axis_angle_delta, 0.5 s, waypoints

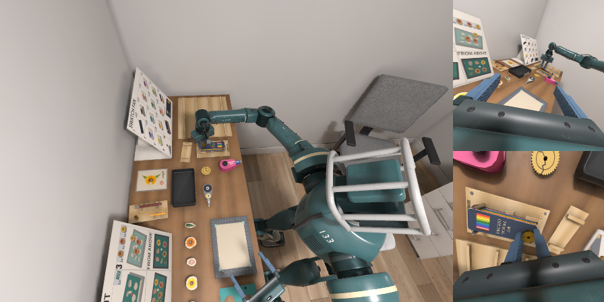R 472 -507 54, 0 0 -100, 88 48 0, 23. L 361 104 186, 46 -89 -7, -88 -46 9, 110. Base. Camera 501 166 1004, -13 -54 -83, -99 13 7

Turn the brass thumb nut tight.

right position: 0.0 0.0 0.0; rotation: 0.01 0.00 -1.00 69.0; gripper: 1.4
base: 0.0 0.0 0.0
